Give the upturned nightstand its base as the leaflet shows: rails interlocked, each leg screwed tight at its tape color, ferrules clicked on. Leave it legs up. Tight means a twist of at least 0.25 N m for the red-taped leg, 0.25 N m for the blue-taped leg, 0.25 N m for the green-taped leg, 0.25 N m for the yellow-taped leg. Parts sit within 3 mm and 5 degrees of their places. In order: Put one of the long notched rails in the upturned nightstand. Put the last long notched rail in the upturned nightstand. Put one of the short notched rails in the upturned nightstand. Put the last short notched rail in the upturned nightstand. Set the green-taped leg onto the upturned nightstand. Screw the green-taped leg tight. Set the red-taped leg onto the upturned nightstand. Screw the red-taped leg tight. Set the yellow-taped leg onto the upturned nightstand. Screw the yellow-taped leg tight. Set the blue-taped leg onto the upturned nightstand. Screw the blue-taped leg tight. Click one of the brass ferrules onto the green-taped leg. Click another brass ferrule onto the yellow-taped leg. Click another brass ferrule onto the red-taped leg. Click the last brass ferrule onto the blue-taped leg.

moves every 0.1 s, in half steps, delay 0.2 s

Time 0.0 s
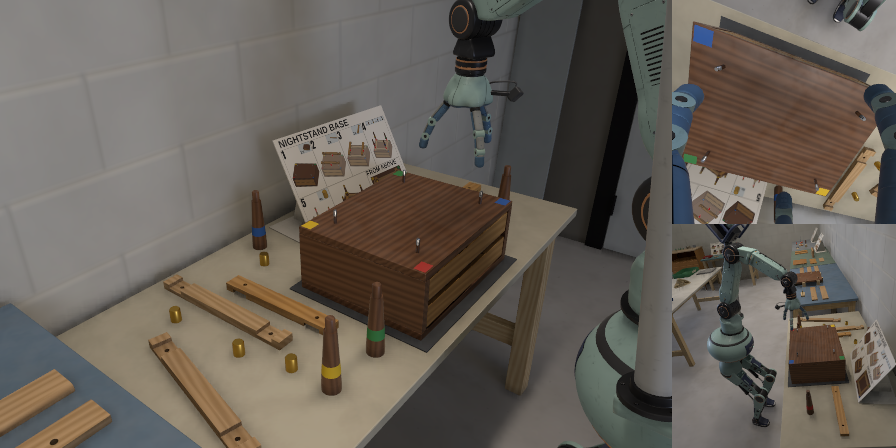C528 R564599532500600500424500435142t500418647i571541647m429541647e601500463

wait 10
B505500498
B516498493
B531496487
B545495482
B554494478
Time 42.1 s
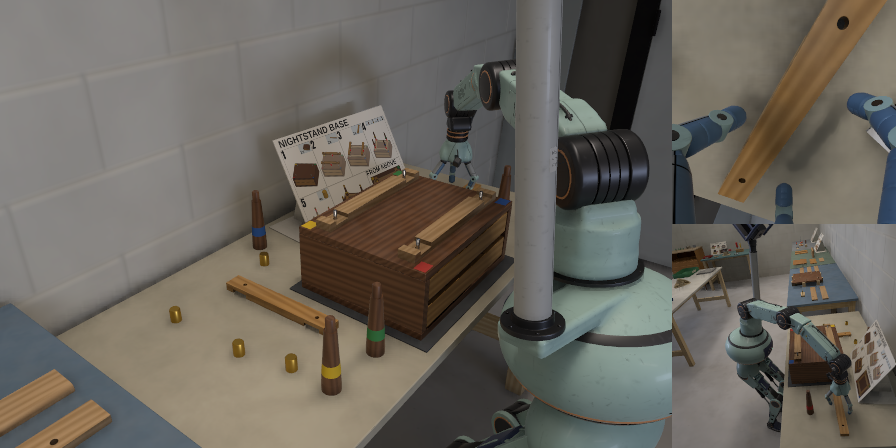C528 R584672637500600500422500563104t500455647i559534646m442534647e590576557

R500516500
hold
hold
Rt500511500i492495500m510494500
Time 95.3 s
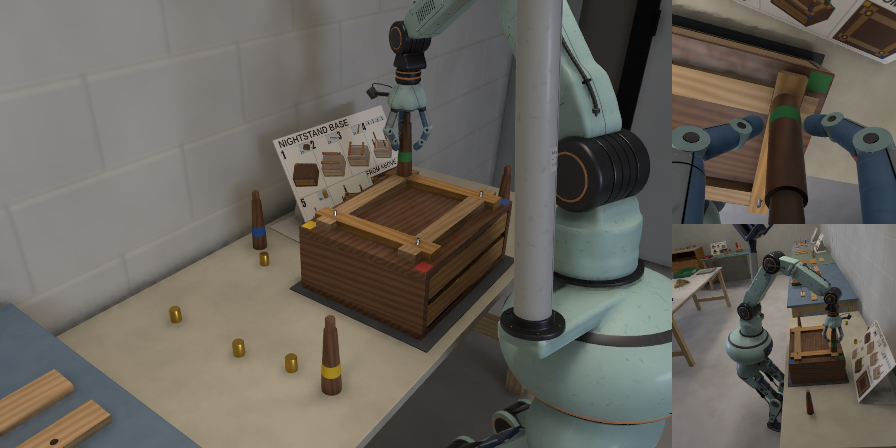C528 R541617588500600500575500566041t500471646i525514647m475515647e573514518

R500500500500378500500
R501500503500382500500
R502500501500382500500
R500500500500380500500
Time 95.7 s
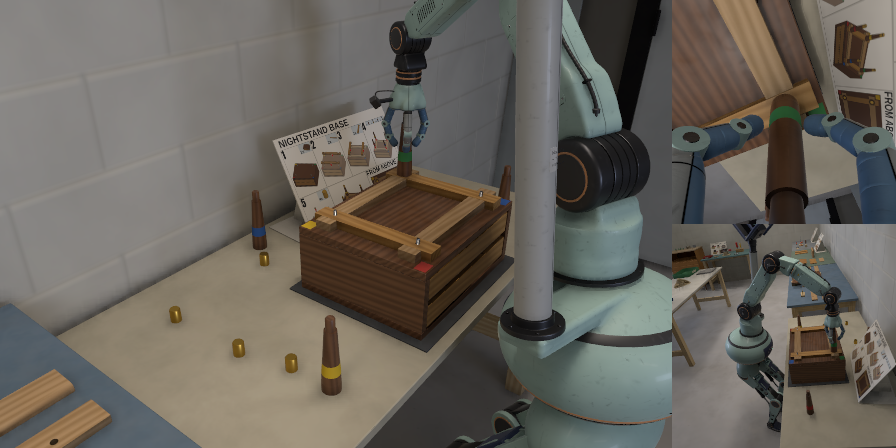C528 R541617587500600501495499600041t500471646i525514647m475515647e573513518

R500500500500378500500
R500500500500380500500
R500500500500380500500
R500500500500380500500
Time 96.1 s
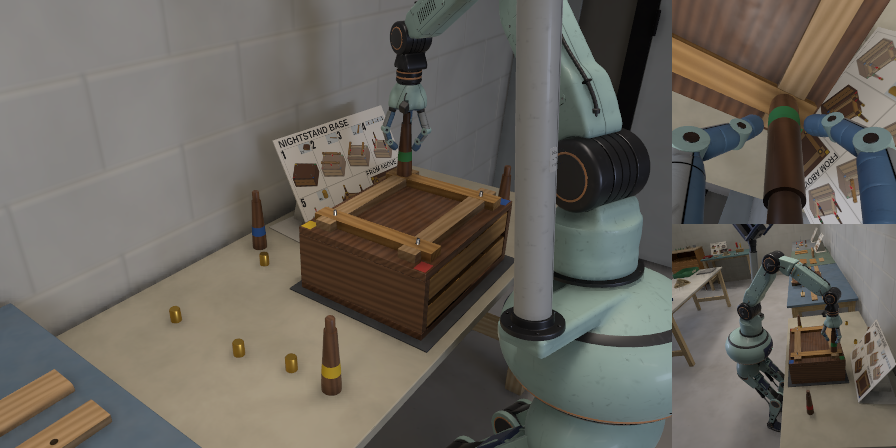C528 R541617588499600501419499558041t500471646i525514647m475515647e574513518

R500500500501380498500
R500500500501380498500
R499500502500378500500
R499500502500380500500
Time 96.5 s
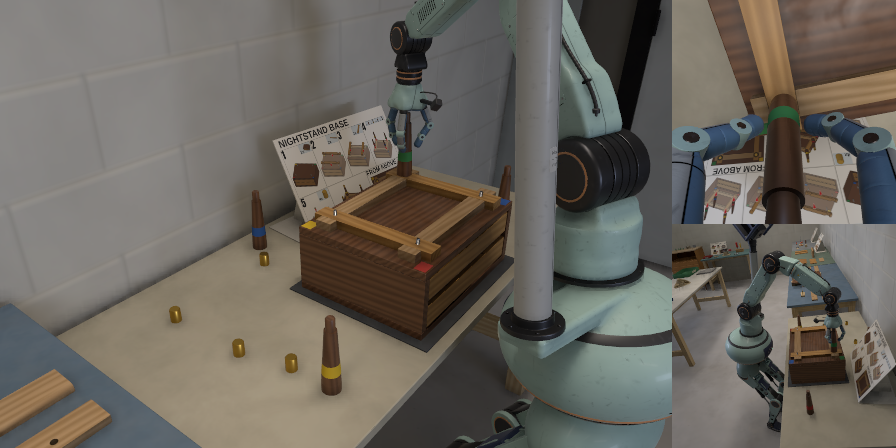C528 R541617588500600501404500473041t500471646i525514647m475515647e574513518

R500500500500380500500
R500500500500380500500
R500500500500380500500
R500500500500388500500
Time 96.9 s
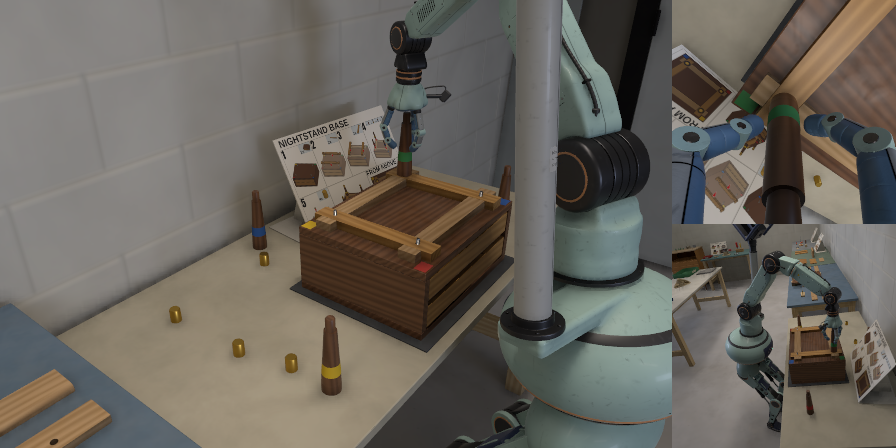C528 R541617588499600500461500408041t500471646i525514647m475515647e574513518

R500500500500430500500
R500500500500472500500
hold
hold
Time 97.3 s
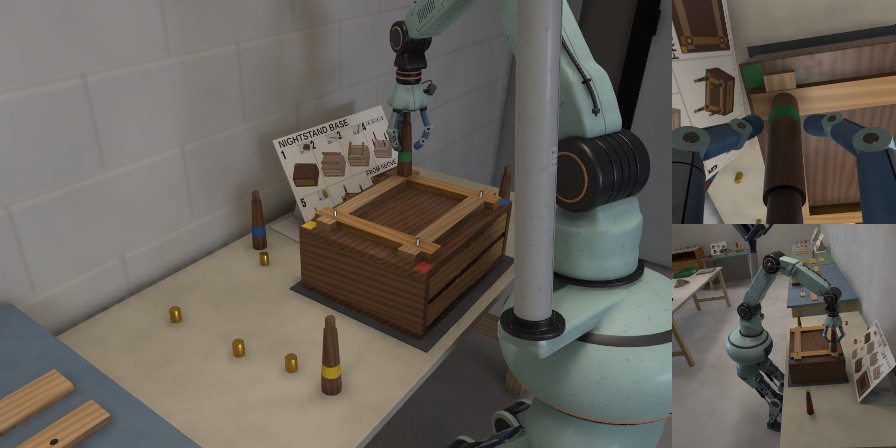C528 R541617588500600500525500403041t500471646i525514647m475515647e574514518

Rt500504500i495497500m504497500
R500500500500502500500
Rt500504500m504497500
R500500500500502500500t500504500i495497500m504497500
Rt500504500i495497500m504498500
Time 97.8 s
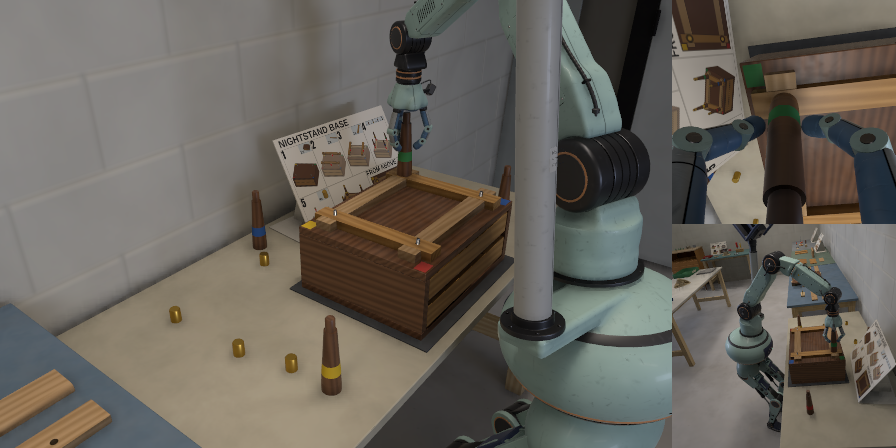C528 R541617588500600500525500403035t500474646i522512647m478513647e574514518

R500500500500506500500t500504501i495497500m504498500
R500500500500516500500t500504500i500500499m501500500
R500502500500532500500t500506498i489494495m509495496
R500502500500566500500t500520489i472485482m526485483
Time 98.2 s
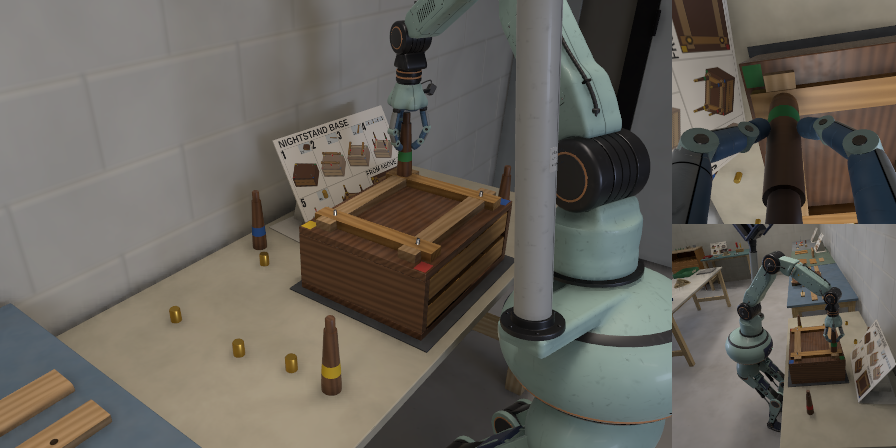C528 R541617588500600500523500403028t500478647i519510648m481511647e574514518

R501500498500600500500t500530481i460479468m537478469
R500500500500614500500t500526484i464482473m533480474
R500500500500618500500t500528482i462480469m536479471
R500498500500620500500t500531479i459479464m539477466
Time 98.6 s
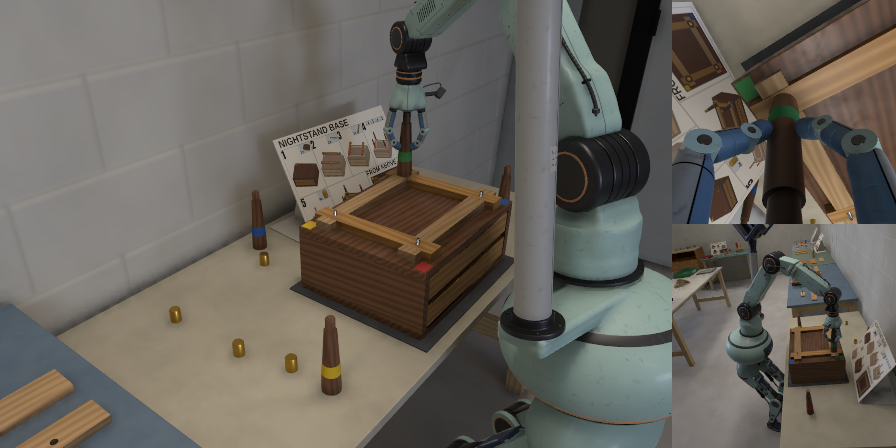C528 R541617588499600500475500403024t500480646i518509646m483510646e574514518

R498498499500620500500t500532478i458478462m540476463
R499498497500618500500
R501498498500620500500
R500498500500620500500
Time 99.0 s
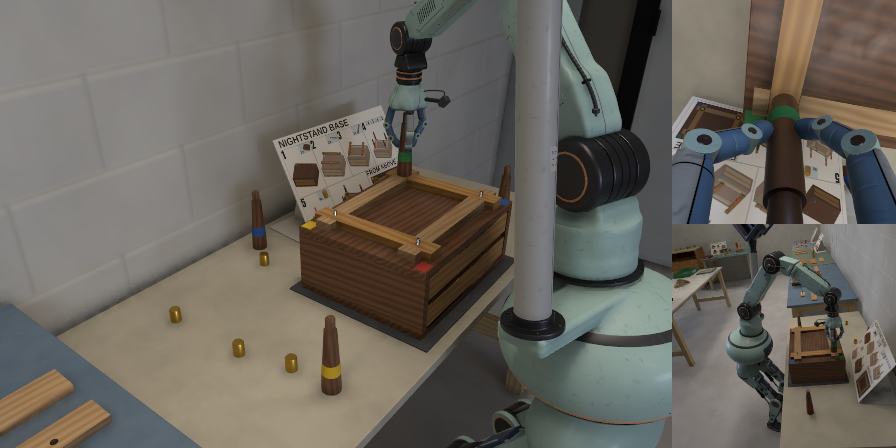C528 R541617588500600500410500457023t500481645i517509646m483510646e574514518

R498498499500618500500
R498498499500620500500
R500498500500618500500
R500498500500618500500
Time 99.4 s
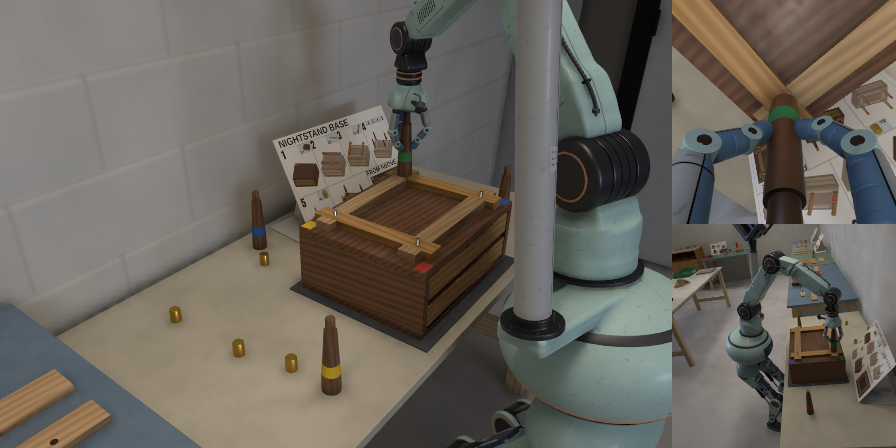C528 R541618588499600501410499544023t500481645i517509646m483510646e574514518

R500498500500620500500
R498498499500620500500
R498498499500618500500
R500498500500620500500
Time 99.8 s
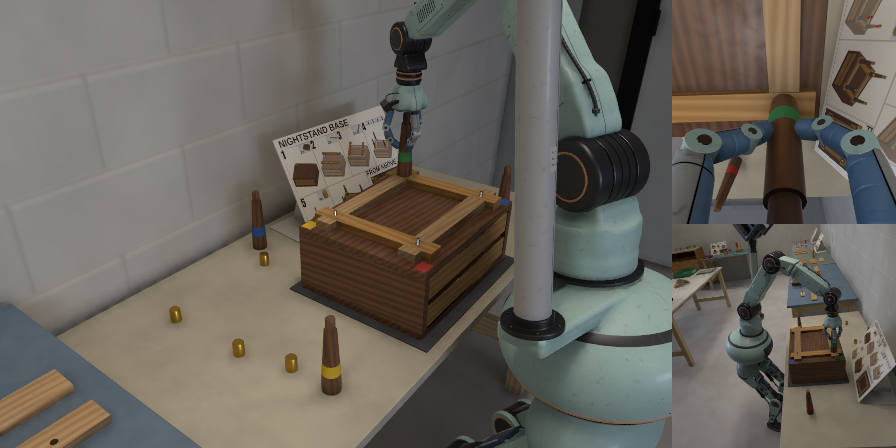C528 R541618588500600501477499597023t500481645i517509646m483510646e574513518

R500498500500620500500
R500498500500622500500i458479462
R501498498499618502500
R501498498499618502500
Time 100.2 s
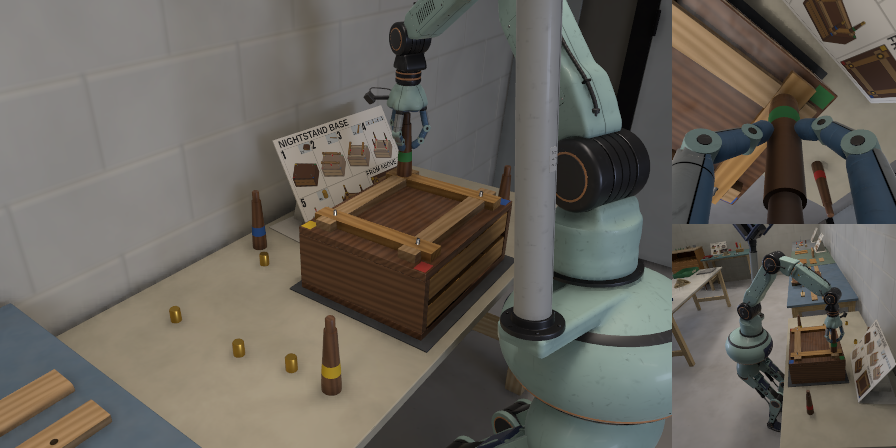C528 R541618588500600501561499579023t500481645i517509646m483510646e573514518

R500498500500618500500
R499498497500620500500
R499498497500620500500
R501498498500620500500
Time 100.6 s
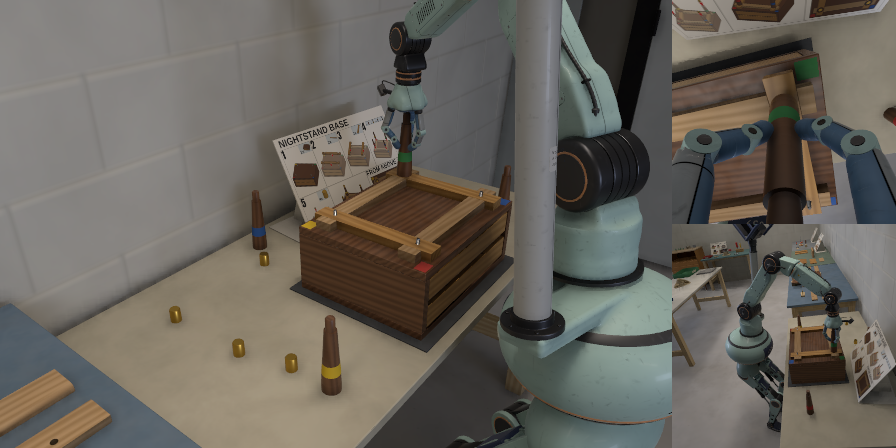C528 R541618588500600501600500503023t500481645i517509646m483510646e573514518

R501498498500610500500
R499498497500570500500
R499498497500526500500
hold
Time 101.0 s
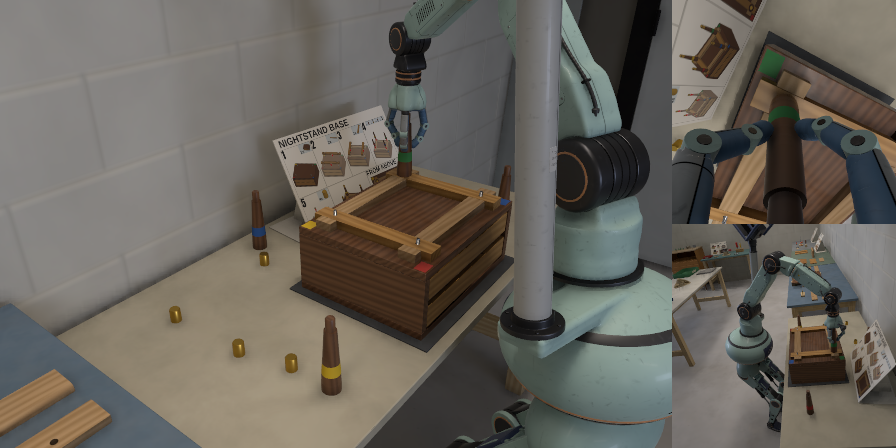C528 R541618588500600501567500425023t500481645i517509646m483510646e573514518

hold
Rt500525485i465483474m533481475
R499498497500496500500t500509496i486494494m513493494
R499498497500488500500t500499500i501500500m499500500
R498500499501476503500t500497500i502501500m498502500
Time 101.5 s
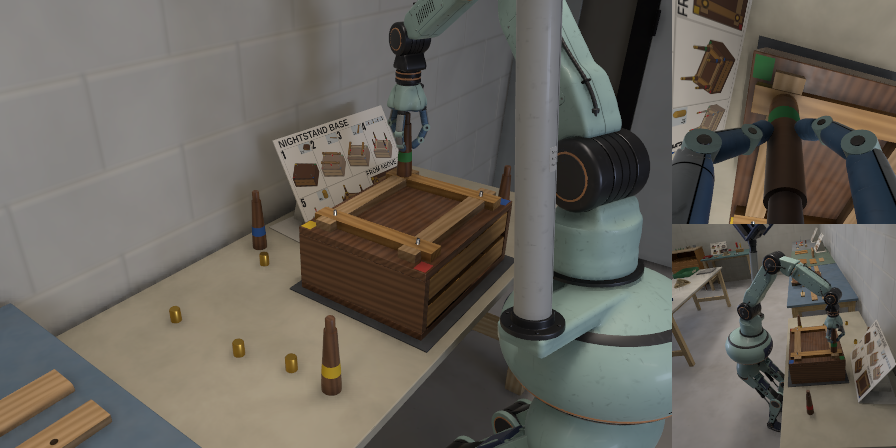C528 R541618588500600500557500418023t500481645i517509646m483510646e573514518

R498500499499440502500t500496500i504502500m496503500
R500500500500404500500t500492500i507504499m494504500
R500500500500386500500t500492500i507504499
R501500498500382500500t500496501i504503500
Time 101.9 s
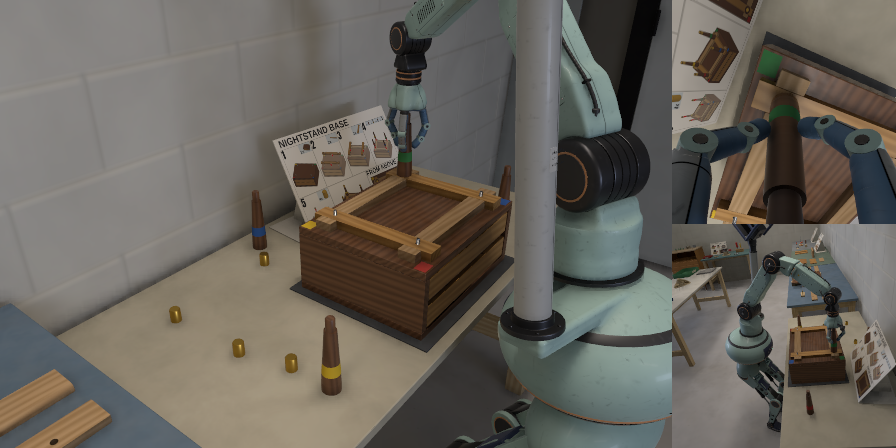C528 R541617588500600500574501433030t500477646i520511647m480511646e573514518

R501500498500384500500i501501500
R500500500500382500500
R500500500500384500500
R500500500500382500500
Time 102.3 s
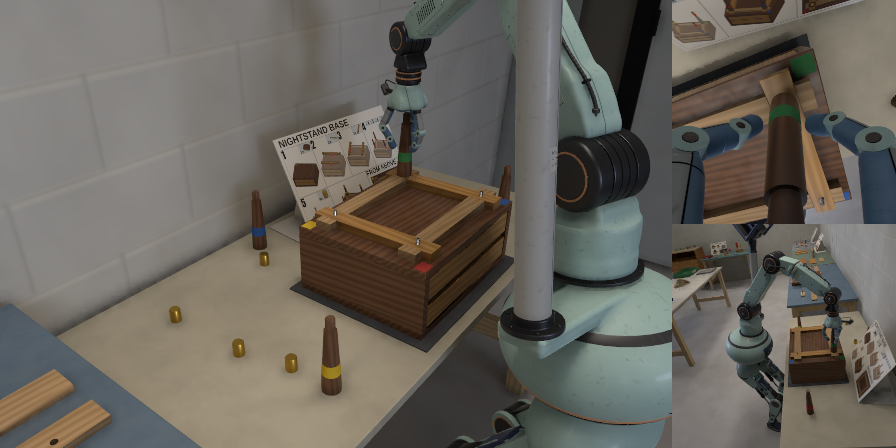C528 R541617588500600500599500513042t500471646i526515646m475514646e573514518

R500500500500384500500i499500500
R500500500500382500500
R500500500500384500500
R500500500500384500500
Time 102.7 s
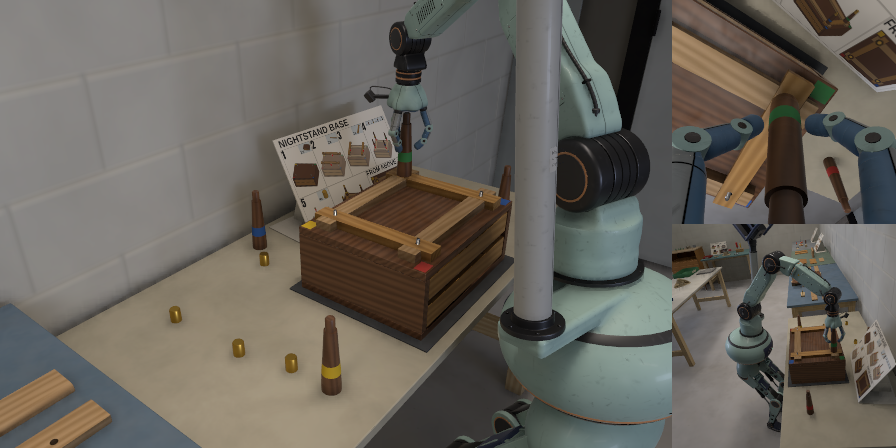C528 R541617588500600501554499584042t500471647i526515646m475514646e573514518

R500500500500384500500
R502500501500384500500
R502500501500384500500
R500500500500384500500
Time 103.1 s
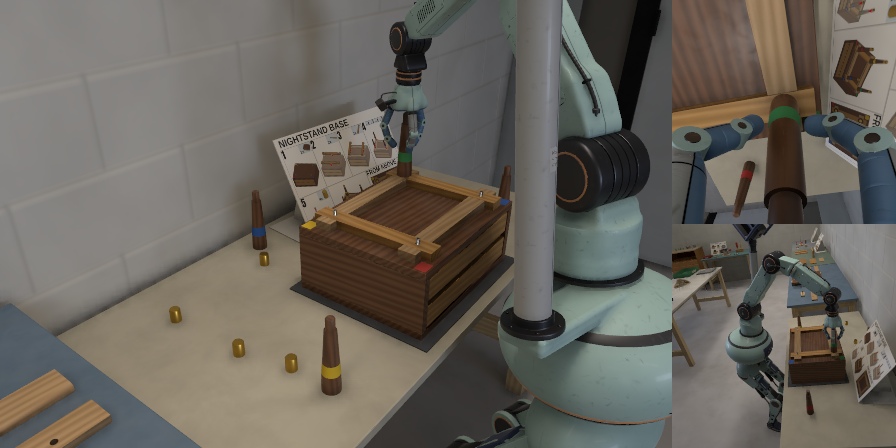C528 R541618588500600501470499595042t500471647i525515646m475514646e573513518

R500500500500382500500
R500500500501384498500
R500500500501384498500
R500500500500382500500
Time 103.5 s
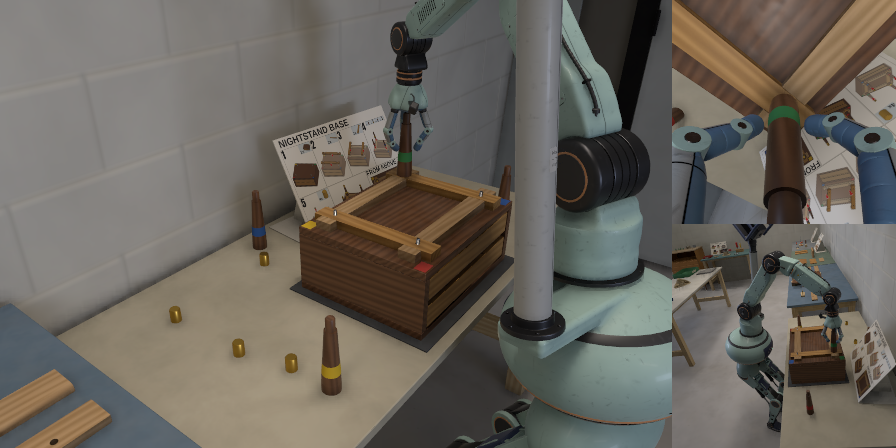C528 R541618588499600501408499538042t500471647i525515646m475514646e574513518

R499500502500382500500
R499500502500392500500
R500500500500432500500
hold
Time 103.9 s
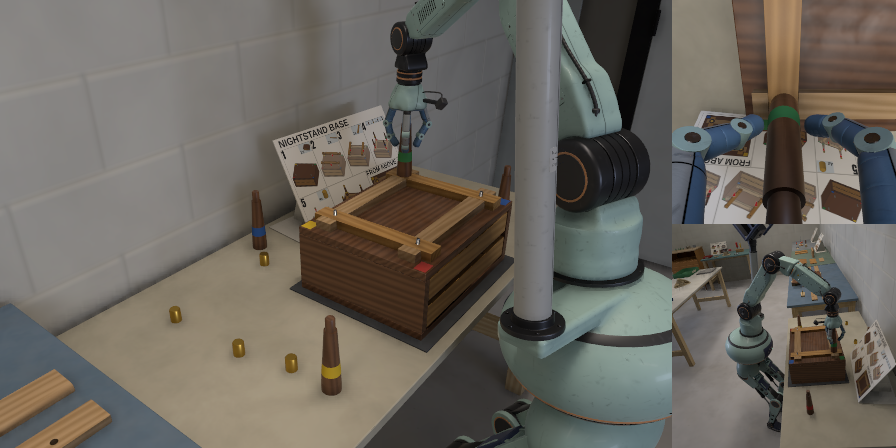C528 R541618588499600501411500454042t500471647i525515646m475514646e574513518

hold
R500500500501500498500
hold
R498500499500500500500
